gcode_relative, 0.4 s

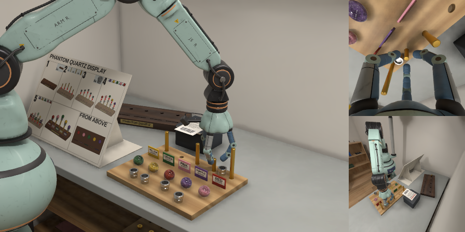R 423 -347 62, 0 0 -100, 98 17 -1, 32, tips 0 -24 146, 21 12 146, -21 12 146. Base. Camera -584 -999 683, 72 58 -38, 63 -78 1

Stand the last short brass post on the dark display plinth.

G91 G1 X0.1 Y-0.3 Z-8.1 A0.0 B0.0 C0.0 S31.7
